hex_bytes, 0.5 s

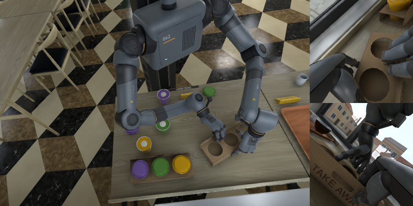R 233 823 310, 24 87 -43, 51 -49 -70, 12, tips 15 23 126, 24 50 124, 6 52 124, -13 47 121. L 312 836 280, -6 92 38, 22 -36 91, 72, tips 17 13 122, 29 -108 123, 6 -44 75, -13 -41 67. Base. Camera 881, -9 83 54, 99 11 0

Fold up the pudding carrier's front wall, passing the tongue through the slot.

8067AA785800800800FFF7F67CA80780A83780380083B8037FB8488007A979E7B5800800800759800800800800810801800800800800800800800800800
